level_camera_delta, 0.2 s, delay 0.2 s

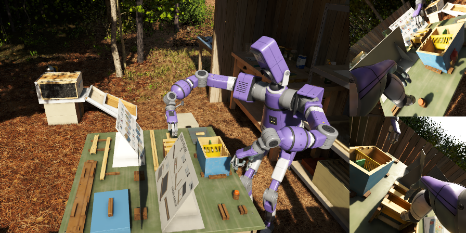R 5 837 1480, 2 99 -13, 9 -13 -99, 29, tips 14 25 125, 23 69 126, 7 70 126, -10 40 66. L 337 811 1095, 0 100 0, 96 0 -29, 33, tips 15 -23 125, 23 -70 125, 6 -70 126, -10 -40 66. Base. Camera 988, 0 44 90, 100 -1 0

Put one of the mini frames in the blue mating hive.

R496515499499496501499t500500500i500500500m500500500r500500499 L500500500500500500501t500500500i500500500m500499500r500500500 B500500500
